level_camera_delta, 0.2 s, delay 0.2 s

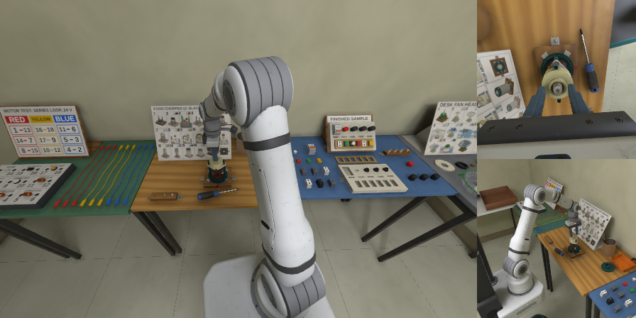R -105 542 567, -1 100 0, 4 0 -100, 39. Base. Camera 710, 0 71 71, 100 0 0

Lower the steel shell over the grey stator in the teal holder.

R537483558499500500540 B500500500
